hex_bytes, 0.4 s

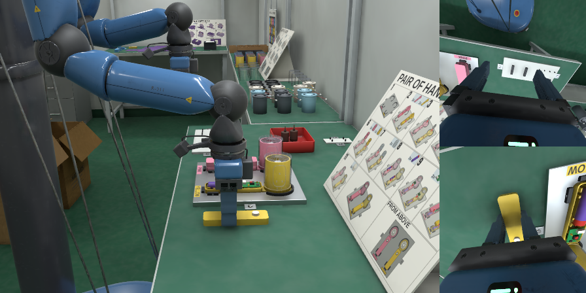R 9 385 741, 0 100 0, -1 0 100, 35. L -110 249 1170, 0 100 0, -1 0 100, 94. Base. Camera 1201, -1 31 95, 100 2 0

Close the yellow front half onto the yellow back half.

8708BB6C5800800800BCE80080080080080080000C800800800
